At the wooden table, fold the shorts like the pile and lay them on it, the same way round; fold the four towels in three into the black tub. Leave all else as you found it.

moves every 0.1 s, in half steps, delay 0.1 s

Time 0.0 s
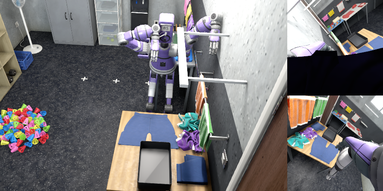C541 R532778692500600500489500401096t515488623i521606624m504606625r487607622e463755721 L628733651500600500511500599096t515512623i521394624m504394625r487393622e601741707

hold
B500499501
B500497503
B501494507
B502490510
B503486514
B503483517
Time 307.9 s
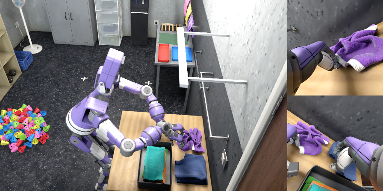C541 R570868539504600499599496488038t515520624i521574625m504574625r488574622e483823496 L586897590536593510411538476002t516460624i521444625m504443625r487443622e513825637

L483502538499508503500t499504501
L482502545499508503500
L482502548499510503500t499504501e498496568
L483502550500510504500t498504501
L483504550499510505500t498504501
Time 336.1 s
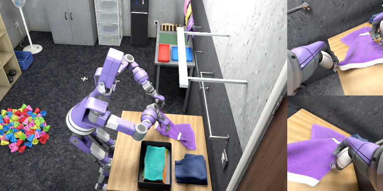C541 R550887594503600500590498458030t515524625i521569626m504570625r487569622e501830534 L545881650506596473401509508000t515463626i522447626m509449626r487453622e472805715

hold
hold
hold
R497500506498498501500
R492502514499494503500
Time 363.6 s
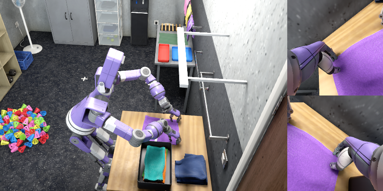C541 R571898572502600500599498489029t515524624i521569626m504569625r488570622e497828520 L577898626502600500401502511030t515476625i521431626m504431626r488430622e509810677

R498504501t500502501i500497500m500497500r500497500 L498506501t500496500i500504500m500504500r500503500
R497504499t500504501i500494500m500495500r500495500 L497506502t500494500i500506500m500506500r500505500
R496504500t500505500m500495500r500495500 L495506503t500494500i500506500r500505500
R496504500t500506500i500494500m500495500r500495500 L495506503t500494500i500507500m500506500r500506500
R496506500t500506500i500494500m500495500r500495500 L497506502t500494500i500507500m500506500r500506500
Rt500505500i500494500m500495500r500495500 L496506500t500494500i500507500m500506500r500506500
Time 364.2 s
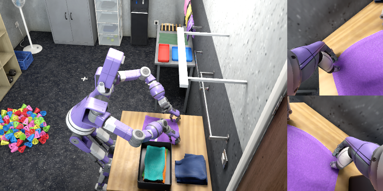C541 R570898572502600500599498489018t515529625i521562626m504563625r488564622e497828520 L576898626502600500401502511017t515470625i521438626m504438626r488437622e509810678

R496506498t500506500i500493500m500495500r500495500 L494506501t500493499i500507499m500506499r500506500
R495506499t500506500i500493500m500495500r500495500 Lt501493499i500507499m500506499r500506500
Rt500507499i500493499m500495500r500495500 L497506502t501493500i500507500m500505500r500506500
R496506500t500507499i500492499m500495500r500495500 L497506502t501494500m500504501r500506500
Rt500507500i500493499m500495500r500495500 L495506503t501493500i500507499m500505500r500506500
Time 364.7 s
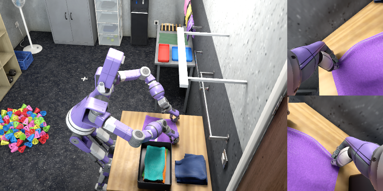C541 R569898572502600500599498489003t515536625i521553626m504555625r488556622e497828519 L576898626502600500401502511003t514464625i521446626m504446626r488446622e509810678

R495506499t500507499m500494499r500495500 L495508503t501494499i500503499m500507499r500506499
Rt500502499i499498499m500494499r500495500 Lt501488496i499508497m500504498
Rt500504498i499497499r500495500 Lt503473490i498515494m501508496
Rt501520493i499489496m501495497 Lt505460481i498522490m501511493r500501500
Rt504534486i498482492m501493495 Lt506457478i498524488m501512493
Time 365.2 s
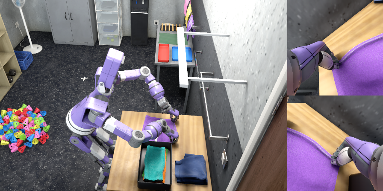C541 R569898573502600500599498489001t515535626i521551626m503551626r488548622e497828519 L575898626503600499401503511000t514464626i520448626m504449626r488452621e509810678

Rt505543479i497477489m501490494 Lt506457478
Rm501489494
hold
hold
R499494498e503488498 L495496503501500502500
R496480500 L492482502
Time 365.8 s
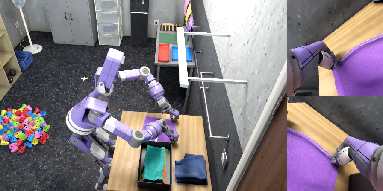C541 R568898573502600500599498489000t516538625i522551626m504551625r488547622e497828518 L575898626502600500401502511000t514462626i521447626m503450625r488453622e508810679

R488462500499500503500 L488464503501500502500
R482452501 L483452503e494464517
R476448502 L477446504
R469450502 L471450503
R461452504499500498500 L465452504
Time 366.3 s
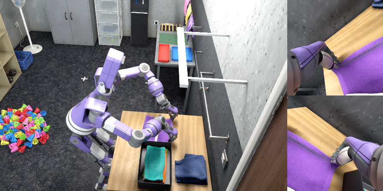C541 R564887573501600500599499489000t516538625i522551626m504551625r488547622e497822514 L570887627502600500401501511000t514462625i522447626m503450625r488453622e506802684

R452456505e492478475 L456456505499500498500
R446466506501500497500e491482477 L452464505498500497500
R444472507500500496500 L450474506500500496500
R441480507 L447480505
R438486509498500497500 L441486507501500497500e476492530
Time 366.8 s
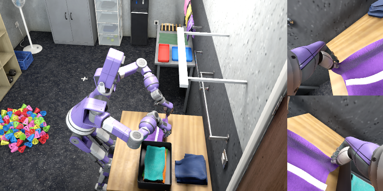C541 R550877575504600500599496489000t516538625i522551626m504551625r488547622e494819507 L558877628505600500401505511000t514462625i522447626m503450625r488453622e500799693

R438490509500500496500 L441490507500500496500e477496528
R438496509500500496500 L442496508500500496500e477502525
R437508507 L442508508500500496500
R440520508499500498500 L444520507
R442530508498500497500e497522502 L446530506499500498500
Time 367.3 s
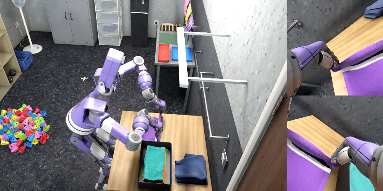C541 R534876577508600499599492489000t516538625i522551626m504551625r488547622e491822505 L543876630509600499401509510000t514462625i522447626m503450625r488453622e494800700

R446534506500500496500 L450534506500500496500
R448538507500500496500 L453538507
R452540505 L457540506500500496500e484542512
R457542506499500498500 L462542506
R464542505499500498500 L465542504499500498500
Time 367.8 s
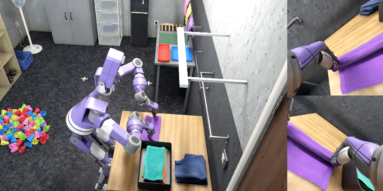C541 R520886578512599499599488489000t516538625i522551626m504551625r488547622e489830507 L531886632512599499401512510000t514462625i522447626m503450625r488453622e490810703

R473536504499500498500 L474536503499502498500
R480526502499500498500 L483526503
R491514501 L492516502499500498500
R497506499
hold
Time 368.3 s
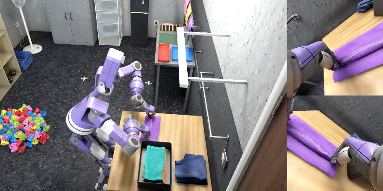C541 R515893579513599498598486489000t516538625i522551626m504551625r488547622e488835508 L525893632514599498402514511000t514461625i522447626m503450625r488453622e489814703

hold
Rt504535482i497480490m501492495r500503500 L500500500t505464482i497521490m502508495r499498501
R498500501501500502500t501514493i499497498m500505499r499511501 L500500500501500502500t503486493i499504497m501494499r500492501
R497500499t499488499i499517500m500515500r499522502 L498498501502500503500t501513499i499484500m500480500r499475501
R497500499499500503500t499477500i499521500m500519500r500522500e506492499 L497498499t500523500i499479500m500477500r500472501
R497498499499500503500t500474500i499521499m500517500 L497498499499500503500t501526500i499480499m500480500r500481499
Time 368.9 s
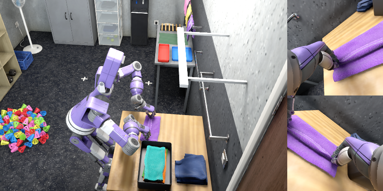C541 R514893579512599499599487489009t515536624i521560626m504561625r487563623e488834508 L525893632512599499401512511011t515464624i521440626m504437625r487437623e489814703

R498498501500500504500t500486500i500513499m500512500r501509498 L498500501499500503500t500514500i500488499m500491500r501492498
R498498501i500505499r500506499 L498500501t500503499
Rt500501500i500501500 L497500499502500503500t500499500
R498498501501500502500 L497500499500500504500
R498498501500500504500 L497496499
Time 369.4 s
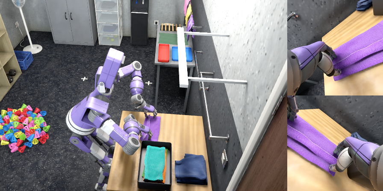C541 R514892579510599499599490489045t515516624i521577625m504576625r487576621e489834508 L525893632510600499401510511045t515483624i521423625m504423625r488424621e489813703

R500486500500502504500 L499486498500502504500i500501500
R504476500500504504500 L501474495501506506500
R512470500501508506500 L504470491501508506500
R520472498502510508500 L508472490501508506500e506472499
R534482494501506506500 L523482489501506506500
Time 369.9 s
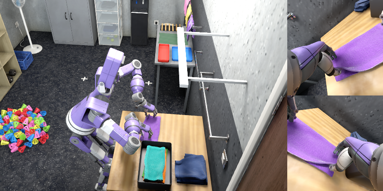C541 R515887579505600499599495485044t515517624i521576625m504576625r487577621e490831508 L525887631505600499401505515044t515483624i521424625m504423625r488423621e489809704

R546494492500502504500e506480494 L540494488
R554498489e504480495 L554500489499500503500
R557502490e502484496 L559502491499500503500
R551508491500500500500e502492499 L553508492
R541516495e502500503 L541516495
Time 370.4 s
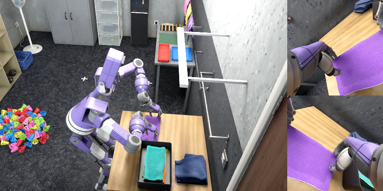C541 R528886577502600500599498483044t515517624i521576625m504576625r487577621e491827507 L537886628502600499401502517044t515483624i521424625m504423625r488423621e495806699

R530520496 L531520498
R521518497 L522518499
R511512498
hold
L500500500
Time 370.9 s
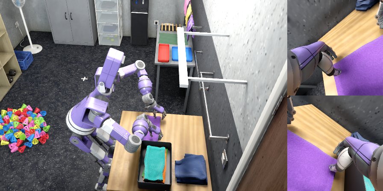C541 R534890576502600500599498483044t515517624i521576625m504576625r487577621e491828508 L543890628502600499401502517044t515483624i521424625m504423625r488423621e497807696

hold
L500502500
R502504499 L500506500
R503510501 L503510501
R503518501 L503516501
R503520501 L502520499
